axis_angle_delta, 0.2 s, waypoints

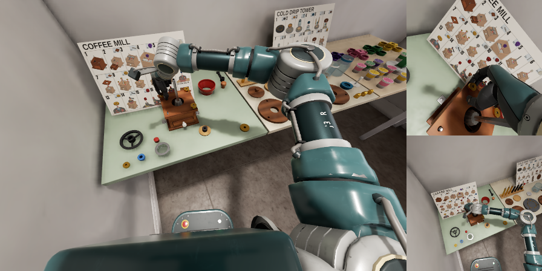R 596 133 122, 0 1 -100, 86 51 0, 34, tips 15 25 124, 25 73 126, 7 75 126, -10 40 67, -22 39 60. Base. Camera 124 -4 513, 54 -4 -84, -7 -100 0

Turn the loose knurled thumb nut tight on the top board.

position: 2.4 -0.1 -0.1; rotation: -0.49 0.30 -0.82 0.7; gripper: 2.8; thumb: 0.0 0.0 0.0; index: -0.2 -0.4 0.0; middle: -0.1 -0.8 -0.2; ring: 0.0 0.0 0.0; little: 0.0 0.0 0.0
base: 0.0 0.0 -0.2
